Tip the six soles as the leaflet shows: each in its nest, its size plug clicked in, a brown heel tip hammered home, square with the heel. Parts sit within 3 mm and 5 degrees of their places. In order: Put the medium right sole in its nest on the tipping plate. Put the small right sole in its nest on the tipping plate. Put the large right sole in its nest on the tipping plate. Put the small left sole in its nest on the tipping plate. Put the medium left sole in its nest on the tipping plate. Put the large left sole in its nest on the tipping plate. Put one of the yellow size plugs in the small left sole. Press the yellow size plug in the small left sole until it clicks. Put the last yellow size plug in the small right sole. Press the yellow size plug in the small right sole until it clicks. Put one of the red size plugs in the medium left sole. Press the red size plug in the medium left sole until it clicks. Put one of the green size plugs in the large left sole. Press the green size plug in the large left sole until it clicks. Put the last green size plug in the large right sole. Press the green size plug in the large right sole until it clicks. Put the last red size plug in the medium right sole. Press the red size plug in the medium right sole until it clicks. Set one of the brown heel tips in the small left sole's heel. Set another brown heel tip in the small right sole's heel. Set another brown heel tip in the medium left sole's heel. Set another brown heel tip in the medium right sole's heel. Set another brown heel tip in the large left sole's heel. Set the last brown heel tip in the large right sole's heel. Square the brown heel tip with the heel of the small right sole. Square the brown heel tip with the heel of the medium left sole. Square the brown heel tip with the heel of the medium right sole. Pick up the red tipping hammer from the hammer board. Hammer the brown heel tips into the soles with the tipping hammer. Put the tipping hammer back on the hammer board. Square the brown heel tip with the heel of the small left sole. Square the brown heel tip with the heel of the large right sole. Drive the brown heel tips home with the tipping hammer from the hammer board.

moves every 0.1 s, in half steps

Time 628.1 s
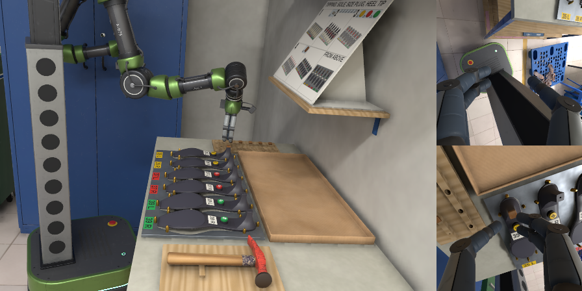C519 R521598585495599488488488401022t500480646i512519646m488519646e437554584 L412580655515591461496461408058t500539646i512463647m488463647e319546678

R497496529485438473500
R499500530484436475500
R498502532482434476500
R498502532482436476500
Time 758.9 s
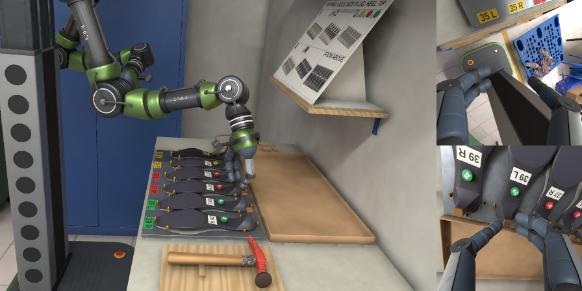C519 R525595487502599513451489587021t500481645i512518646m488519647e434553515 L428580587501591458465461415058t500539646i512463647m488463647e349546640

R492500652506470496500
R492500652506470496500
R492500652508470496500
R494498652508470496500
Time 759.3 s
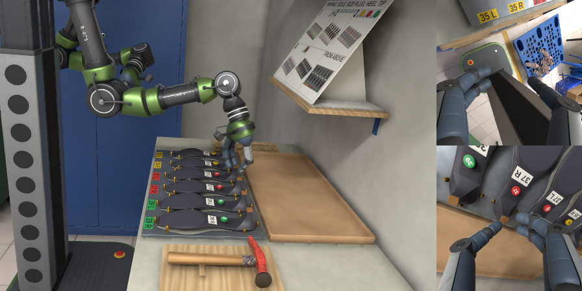C519 R525595515501599517436488575022t500480646i512519646m488519647e428555521 L428580587501591458465461415058t500539646i512463647m488463647e349546640

R492500652508470496500
R494500652508470496500
R492500652506470496500
R492500652506470496500
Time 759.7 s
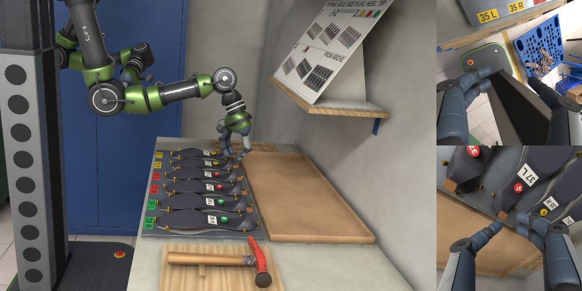C519 R524596539500598520424487563022t500480646i512519646m488519647e427555525 L428580587501591458465461415058t500539646i512463647m488463647e349546640

R492498652506470496500
R492498652508470496500
R494498652508470496500
R492500652508470496500
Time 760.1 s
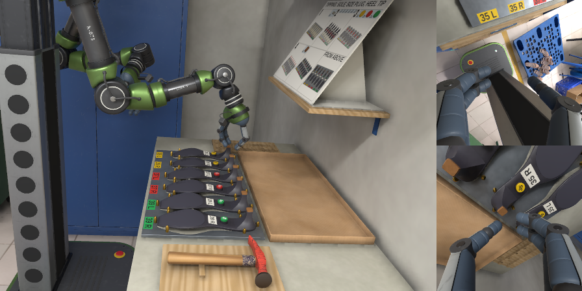C519 R523596563498597523414487549022t500480646i512519646m488519647e428555530 L428580587501591458465461415058t500539646i512463647m488463647e349546640

R493502646506470496500
R493514618506476496500
R494528584504482498500
R497526546
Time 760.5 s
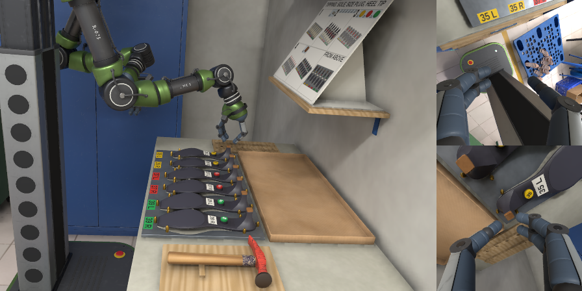C519 R522598582496597525408487537022t500480646i512519646m488519647e432553536 L428580587501591458465461415058t500539646i512463647m488463647e349546640

hold
hold
R498500500
hold
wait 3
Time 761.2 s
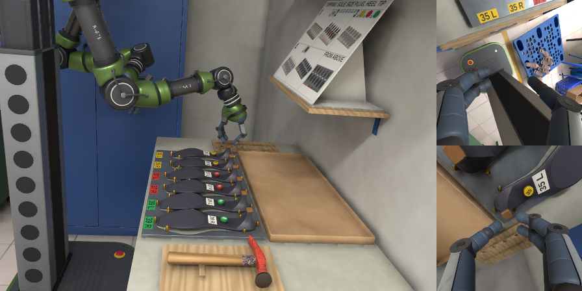C519 R522600584496597525408487536022t500480646i512519646m488519647e432553536 L428580587501591458465461415058t500539646i512463647m488463647e349546640

R498500496
hold
hold
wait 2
R500506498
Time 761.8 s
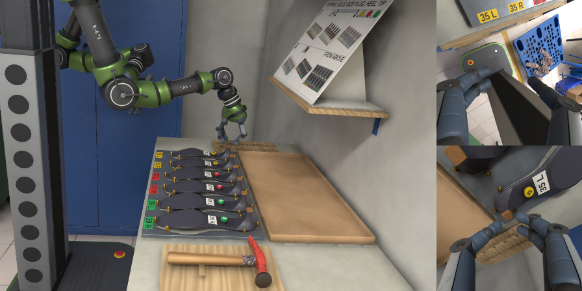C519 R522600583496597525408487536022t500480646i512519646m488519647e432553536 L428580587501591458465461415058t500539646i512463647m488463647e349546640

R500514496500502500500
R500520496
R498520496
hold
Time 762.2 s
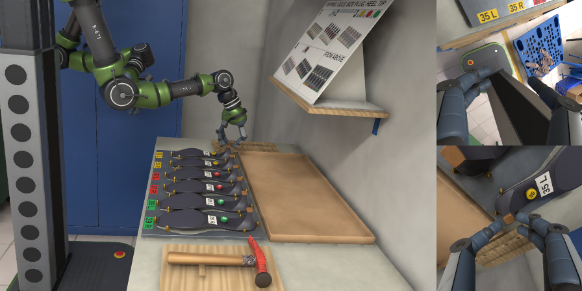C519 R522603583496597525408487537022t500480646i512519646m488519647e432553536 L428580587501591458465461415058t500539646i512463647m488463647e349546640

R498506498
hold
hold
hold
Rt500505500i500496500m500494500
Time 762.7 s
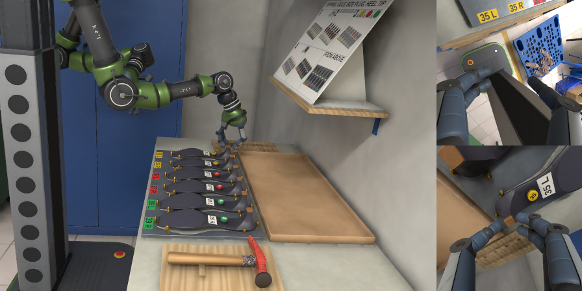C519 R522604583496597525408487537022t500480646i512519646m488519647e432553536 L428580587501591458465461415058t500539646i512463647m488463647e349546640

hold
Rt500505500i500496500m500494500
Rt500505500i500495500m500494500
Rt500505500m500494500
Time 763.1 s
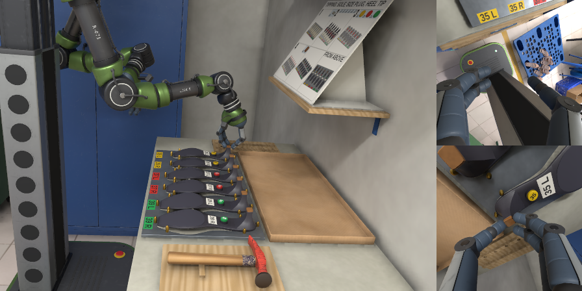C519 R522604583496597525408487537010t500486646i512514647m488512647e432553536 L428580587501591458465461415058t500539646i512463647m488463647e349546640

Rt500505500i500498500m500494500
Rt500500499i500501500m500494500
Rt500503499i500497499m500498499
Rt500506497i500493498m500497498
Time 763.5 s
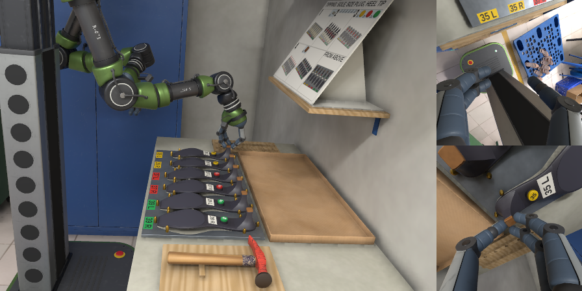C519 R522604583496597525408487537006t500488646i512515647m488506647e432553536 L428580587501591458465461415058t500539646i512463647m488463647e349546640

Rt500507497
Ri500492497m500498498
Rt500506498
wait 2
R498498500500494500500
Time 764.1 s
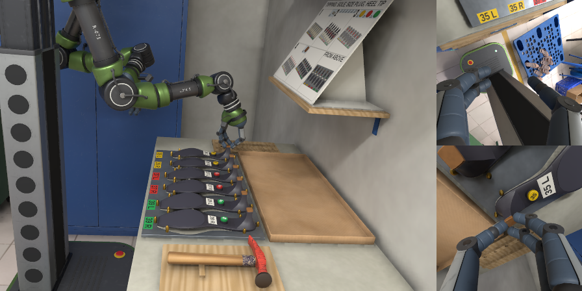C519 R522604583496597525408487537003t500489645i512514647m488504644e432553536 L428580587501591458465461415058t500539646i512463647m488463647e349546640

R498498500500486500500
R498498500500482500500
R498496500500482498500
hold
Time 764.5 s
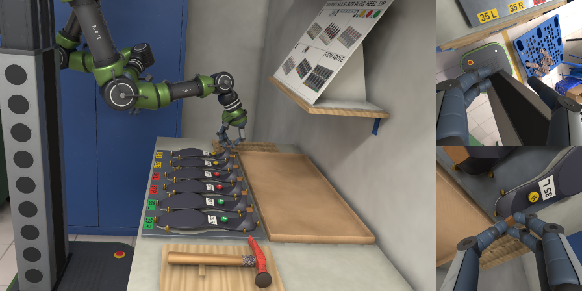C519 R522604583494597525406487531003t500489645i512515647m488504644e432553536 L428580587501591458465461415058t500539646i512463647m488463647e349546640

hold
R498498498502496500500
hold
hold
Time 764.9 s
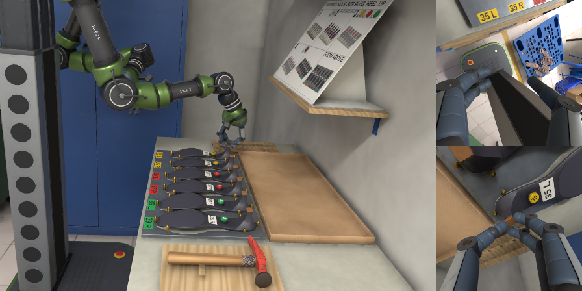C519 R522603583494597525404487526003t500489645i512515647m488504644e432553535 L428580587501591458465461415058t500539646i512463647m488463647e349546640

R498500500500500500500
Rt500502499i500496499
Rt500499500i500499500
Rt500498500i500501500m500502500
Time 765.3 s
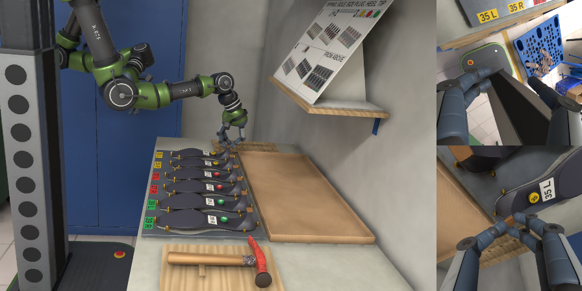C519 R522603583494597525404487526004t500488645i512515647m488504644e432553535 L428580587501591458465461415058t500539646i512463647m488463647e349546640

Rt500498500i500503500m500503500
Rt500497500i500504500m500505501
Rt500493500i500506500m500510501
Rt500494500i500503499m500511501
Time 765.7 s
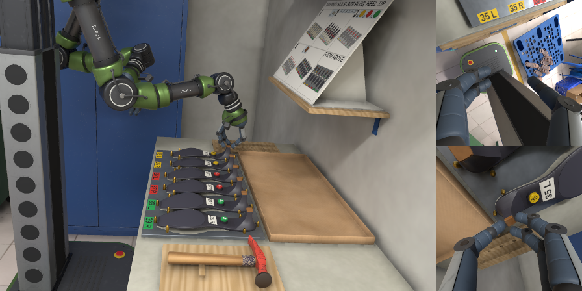C519 R522604583494597525404487526010t500485645i512518647m488507645e432553535 L428580587501591458465461415058t500539646i512463647m488463647e349546640

Ri500500499m500509501
Rm500506501
Ri500499500m500503501
R500484494500502500500m500502501
